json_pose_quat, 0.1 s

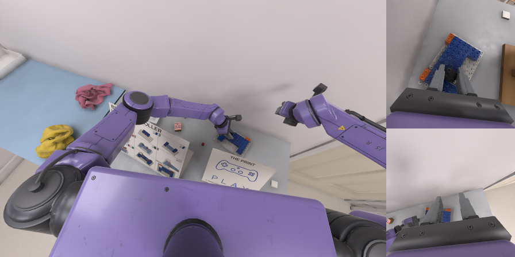R 466 -326 287, 53 -18 -83, -32 -95 0, 40. L 445 -160 60, -7 -57 -82, -99 13 0, 30. Base. Head 8 64. Camera 111 9 767, 43 6 -90, 14 -99 0
{"right": {"position": [0.466, -0.326, 0.287], "rotation": [0.048, 0.944, -0.156, 0.287], "gripper": 0.040}, "left": {"position": [0.445, -0.160, 0.060], "rotation": [0.225, 0.629, -0.717, 0.198], "gripper": 0.030}, "base": [0.000, 0.000, 0.000], "head": [0.141, 1.118]}

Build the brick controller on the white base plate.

{"right": {"position": [0.466, -0.327, 0.287]}, "left": {"position": [0.445, -0.161, 0.053], "rotation": [0.224, 0.629, -0.717, 0.198], "gripper": 0.020}}
